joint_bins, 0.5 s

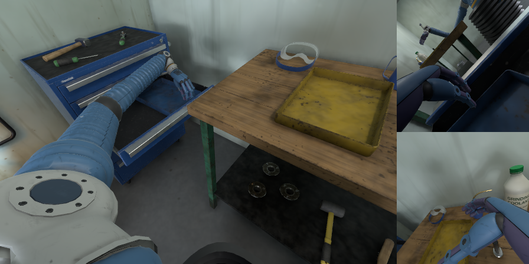R joints 70 40 -33 111 -110 66 -95, 766 -99 1124, 4 89 -45, 99 -9 -9, 116, tips 15 -27 139, 23 111 142, 6 111 142, -11 111 137. L joints 58 60 -36 51 118 -111 -104, 688 713 736, -3 -33 -94, 10 94 -33, 23, tips 15 -23 144, 23 -58 142, 6 -65 143, -11 -59 137. Torso joints 241. Head 41 37. Camera 122 60 1285, 50 52 -69, 65 -75 -9

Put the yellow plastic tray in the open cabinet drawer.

128 128 128 128 128 128 128 255 128 128 128 128 128 128 128 128 128 128 128 128 123 150 138 179 154 155 181 39 128 128 128 128 127 128 128 134 127 128 127 128 128 128 128
